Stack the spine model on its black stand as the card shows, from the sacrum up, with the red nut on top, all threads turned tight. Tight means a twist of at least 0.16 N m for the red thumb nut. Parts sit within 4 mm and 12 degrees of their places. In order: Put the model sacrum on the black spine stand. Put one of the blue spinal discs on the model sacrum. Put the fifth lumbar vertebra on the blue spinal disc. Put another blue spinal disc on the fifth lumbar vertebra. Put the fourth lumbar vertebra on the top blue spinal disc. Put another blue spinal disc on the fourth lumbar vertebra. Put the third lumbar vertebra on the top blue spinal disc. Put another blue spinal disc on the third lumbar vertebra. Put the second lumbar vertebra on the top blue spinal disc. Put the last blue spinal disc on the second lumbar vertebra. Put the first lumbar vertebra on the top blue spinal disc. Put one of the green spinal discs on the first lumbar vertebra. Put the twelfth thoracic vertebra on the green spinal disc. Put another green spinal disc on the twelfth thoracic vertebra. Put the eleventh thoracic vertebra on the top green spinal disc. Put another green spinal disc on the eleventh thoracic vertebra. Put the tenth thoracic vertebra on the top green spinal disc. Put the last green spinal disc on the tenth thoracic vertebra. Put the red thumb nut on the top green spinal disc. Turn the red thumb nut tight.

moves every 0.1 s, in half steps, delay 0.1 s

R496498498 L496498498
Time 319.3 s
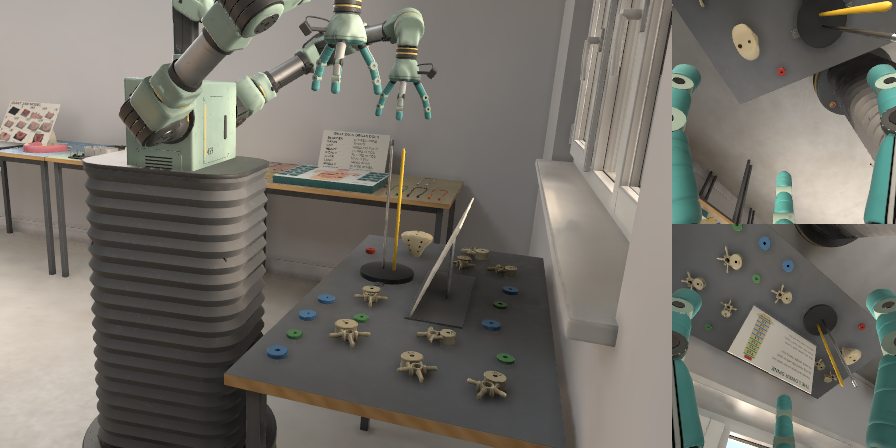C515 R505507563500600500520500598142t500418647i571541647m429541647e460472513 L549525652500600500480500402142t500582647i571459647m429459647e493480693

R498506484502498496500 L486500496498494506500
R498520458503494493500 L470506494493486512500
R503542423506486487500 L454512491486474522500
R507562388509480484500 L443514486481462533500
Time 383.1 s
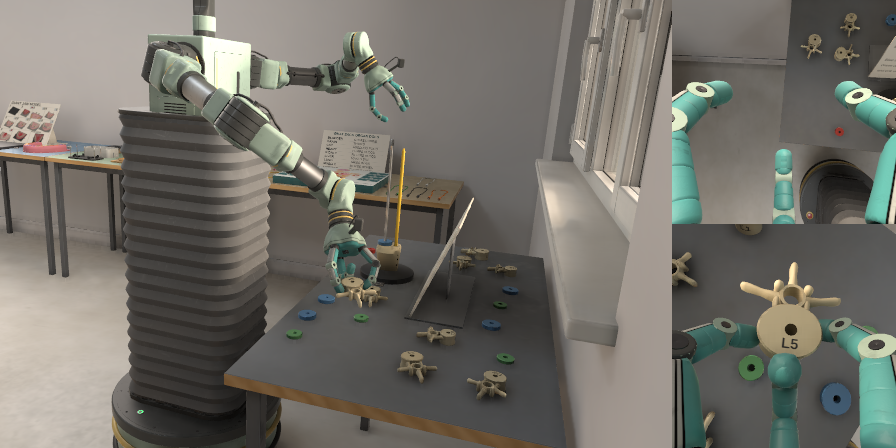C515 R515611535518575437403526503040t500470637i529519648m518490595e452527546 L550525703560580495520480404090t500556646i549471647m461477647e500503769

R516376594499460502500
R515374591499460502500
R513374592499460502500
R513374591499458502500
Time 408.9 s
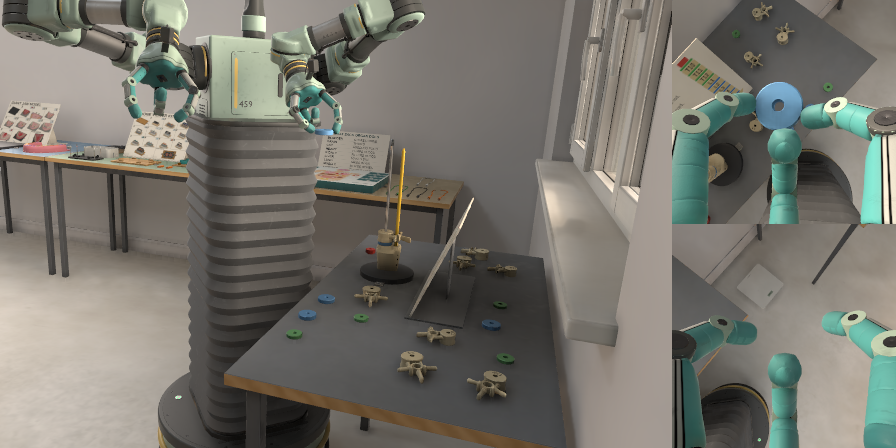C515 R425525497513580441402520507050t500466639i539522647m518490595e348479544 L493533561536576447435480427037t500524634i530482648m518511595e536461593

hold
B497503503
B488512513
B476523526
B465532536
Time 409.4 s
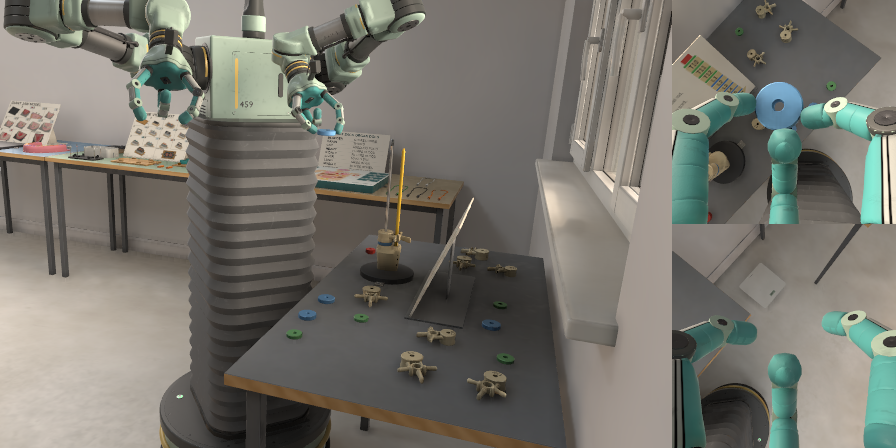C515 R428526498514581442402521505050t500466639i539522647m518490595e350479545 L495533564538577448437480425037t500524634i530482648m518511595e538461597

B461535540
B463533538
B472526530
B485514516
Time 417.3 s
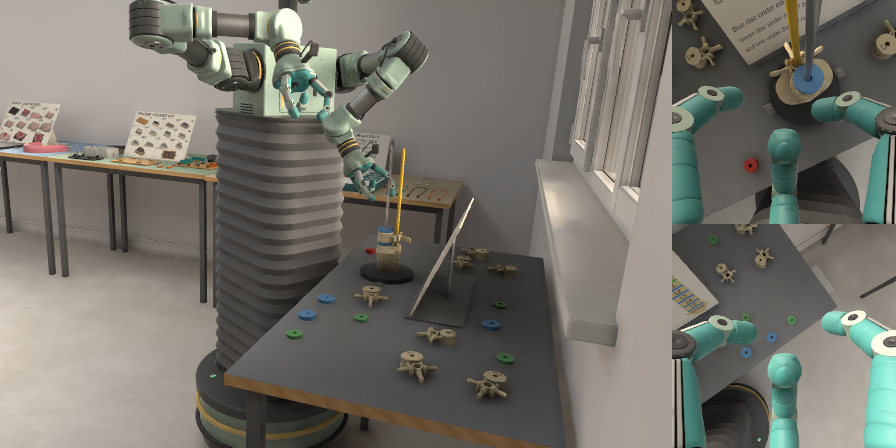C515 R486525548529580447404520479050t500466639i539522647m518490595e399479572 L534581635550581468468482407052t500534637i540476646m518511595e551481652

L574358545514480517500
L582364548513484516500
L589372551512488514500
L598382555508492512500
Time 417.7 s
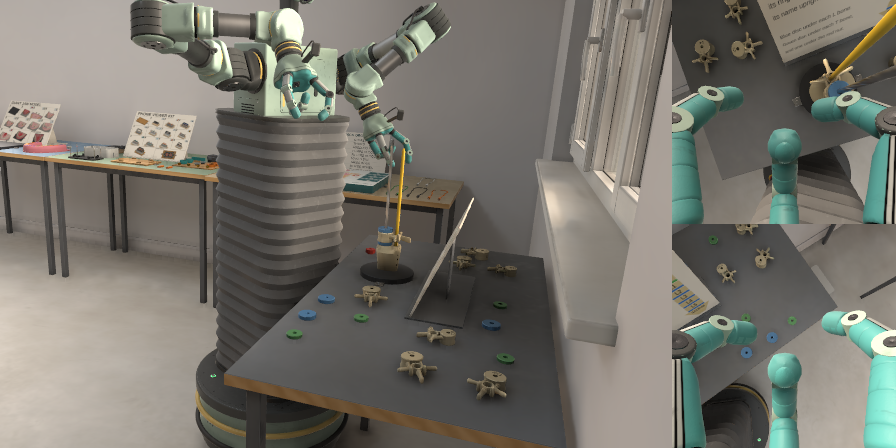C515 R486525548528580447404520479050t500466639i539522647m518490595e399479572 L546557642545587481481489402052t500534637i540476646m518511595e567459676

L607392559e548436682
L616404565501500503500e549470684
L622416572498504499500e553506686
L626432578496506494500e558542686
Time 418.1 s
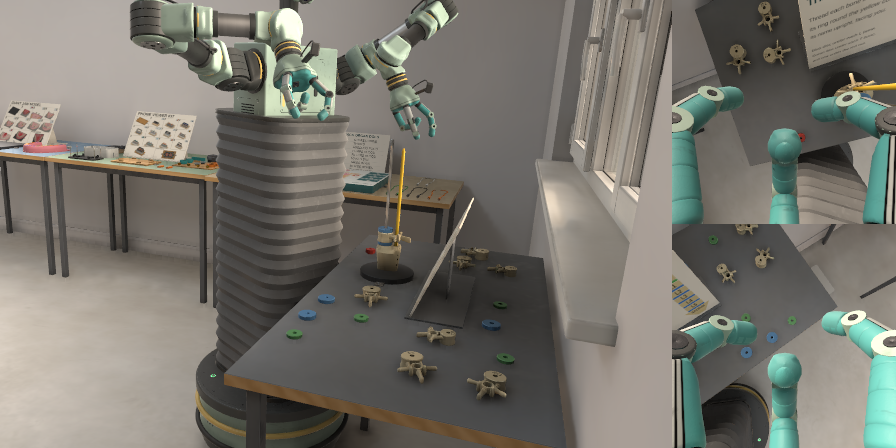C515 R486525548529580447404520479050t500466639i539522647m518490595e399479572 L563539652540590485485491402052t500534637i540476646m518511595e577448706

L630446584491508490500e555576687
L632462589488504486500e544596678
L631472595486496483500e530608669
L625480599484486480500e511602648
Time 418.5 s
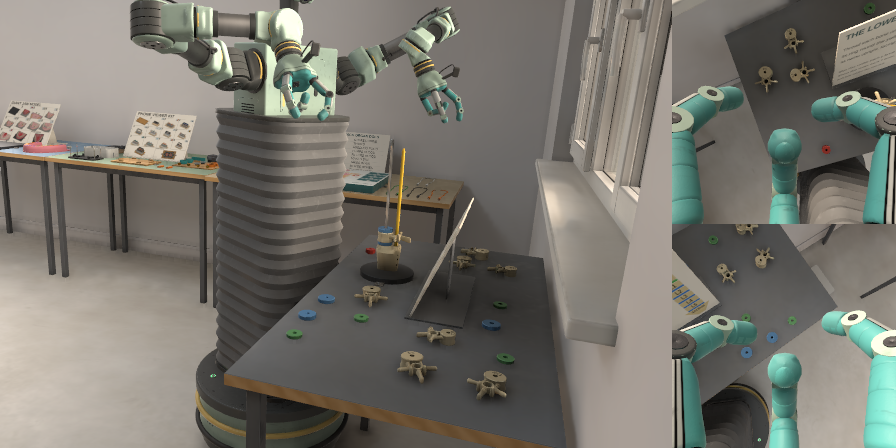C515 R486525548529580447404520479050t500466639i539522647m518490595e399479572 L585529664543588480481487403052t500534637i540476646m518511595e586458739

L613484601486476481500e498596626
L590488589491476485500
L565488571495480491500
L537490542498488495500
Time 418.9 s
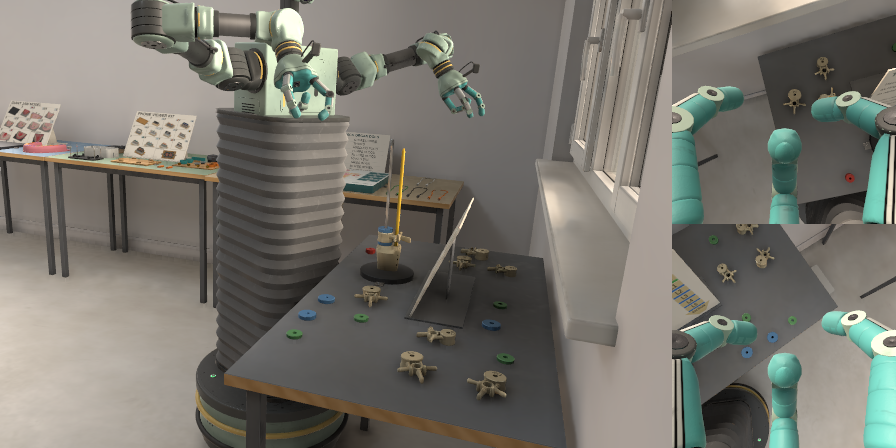C515 R486525549528580447404520479050t500466639i539522647m518490595e399480572 L605526681553582478489481402052t500534637i541476646m518511595e587474763

hold
L502496505
L497498501501498498500
hold
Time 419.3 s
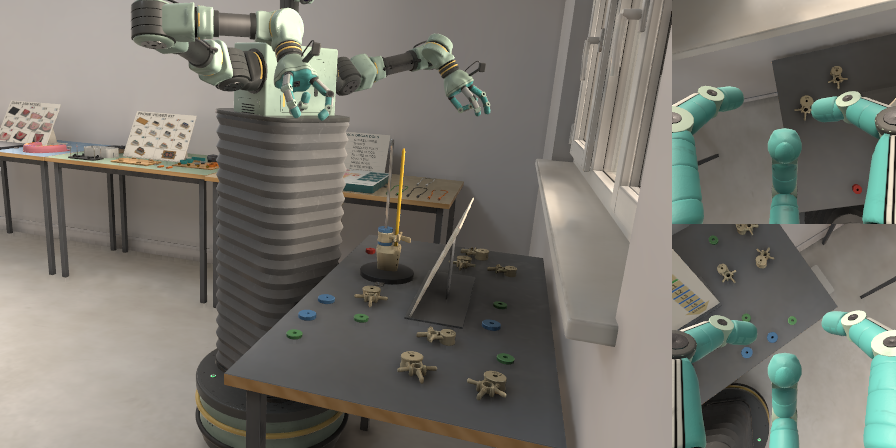C515 R486525549528580447404520479050t500466639i539522647m518490595e399480572 L610525686556581480494480402052t500534637i541476646m518511595e586478768

hold
hold
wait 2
L498496499
hold
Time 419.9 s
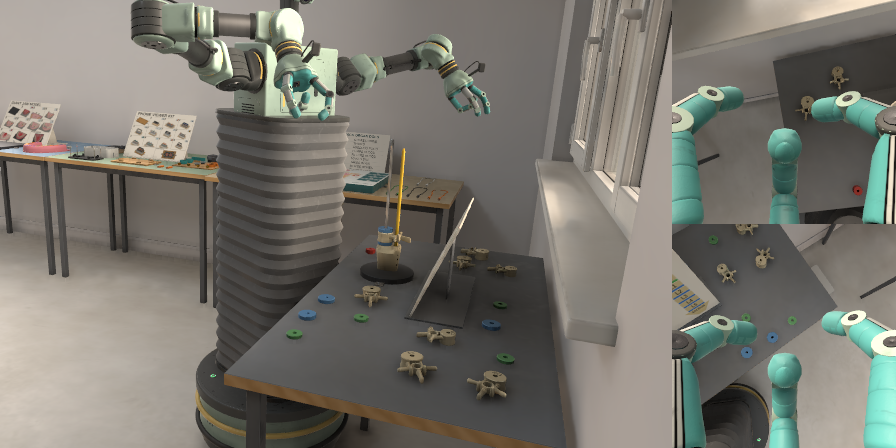C515 R486525549528580447404520479050t500466639i539522647m518490595e399480572 L610525686556580480494480402052t500534637i541476646m518511595e586478767

hold
hold
hold
L507506503495510507500
L520516504487522514500
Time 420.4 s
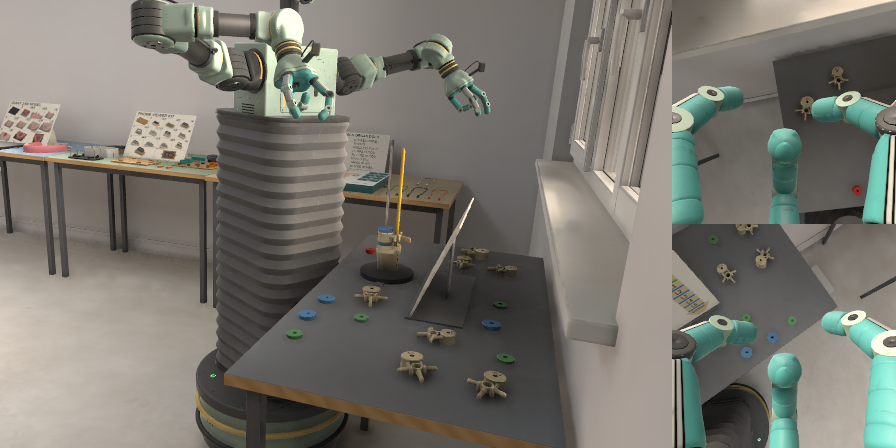C515 R486525549528580447404520479050t500466639i539522647m518490595e399480572 L610525686556580480494480402052t500534637i541476646m518511595e586478767

L533524505478540521500
L538524503469552522500
L527510492456562516500
L515488476446564509500
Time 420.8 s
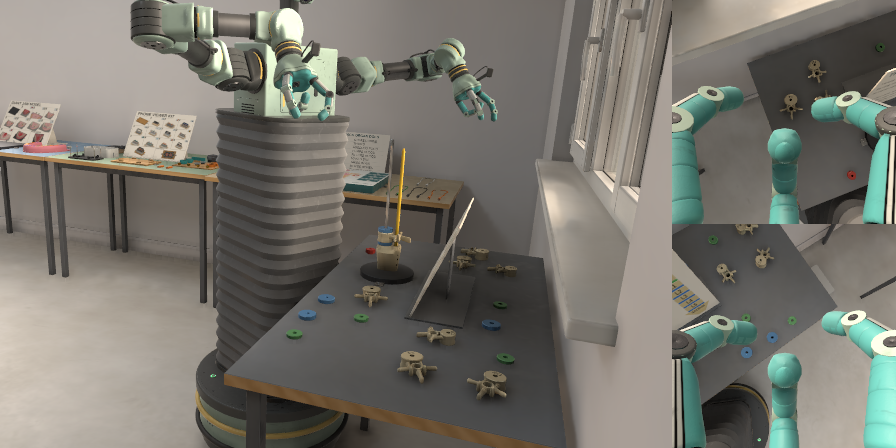C515 R486525549528580447404520479050t500466639i539522647m518490595e399480572 L615529685540582460476467409052t500534637i540476646m518511595e583489777

L498458460435560498500
L488432447430554492500
L483404443423544487500
L482382440419536485500
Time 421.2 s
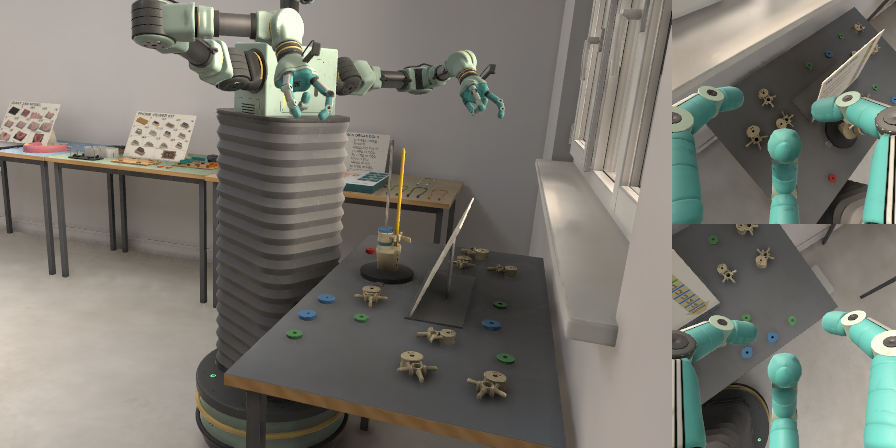C515 R486525549528580447404520479050t500466639i539522647m518490595e399480572 L614522678519561423449440439052t500534637i540476646m518511595e578501786

L488364447418522484500
L494358452419510487500
L505366463428498491500
L511378470437492495500
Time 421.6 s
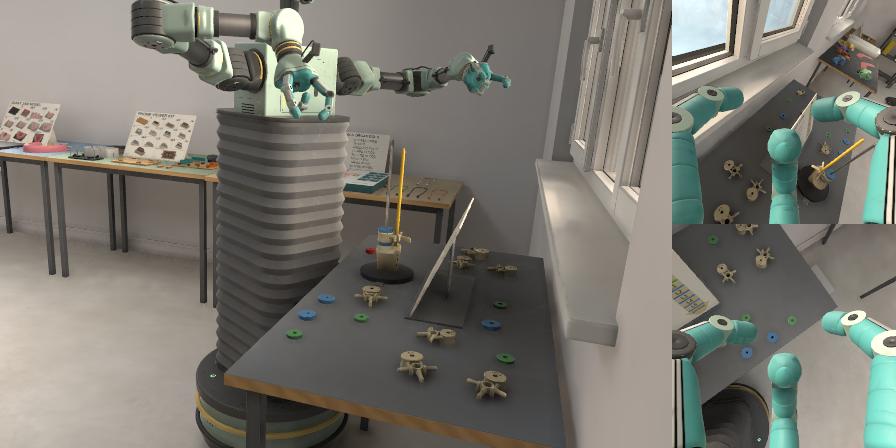C515 R486525549528580447404520479050t500466639i539522647m518490595e399480572 L613500668512519402437425478052t500534637i540476646m518511595e576503788

L521390476445482501500
L530400480452474506500
L534418482461470509500
L532444487475470513500
